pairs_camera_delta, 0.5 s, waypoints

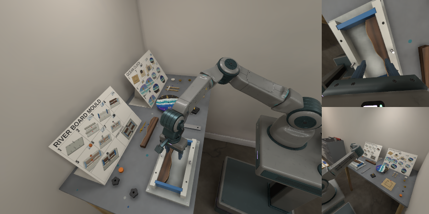R 61 216 675, 9 75 66, -82 -32 47, 56. Base. Camera 704, -9 -74 -66

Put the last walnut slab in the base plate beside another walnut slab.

position x=-1 y=-42 z=+47 rotation rx=+3.1 ry=+27.6 rz=+24.5 grip=+1 | base forward=+0 left=+0 turn_left=+0.0
